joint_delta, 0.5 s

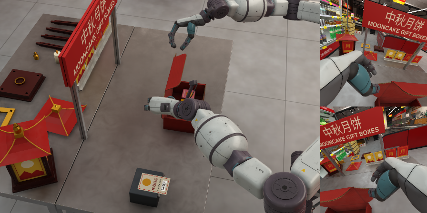R joints 54 56 -32 108 59 -49 66, 767 -241 1037, 18 69 -71, 97 -25 0, 24, tips 22 36 153, 30 80 154, 6 81 154. L joints 95 60 -86 111 46 -35 99, 768 145 1040, 17 -68 -71, -97 -23 0, 32, tips 21 -28 153, 30 -80 154, 6 -81 154. Torso joints 498. Base. Camera 538 1250 2246, 14 -66 -74, -98 -21 0

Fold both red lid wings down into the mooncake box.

R497500500502495501504501t500500500i500500500m500499500 L489503505501486507513492t500493500i500502500m500502500 B500500500
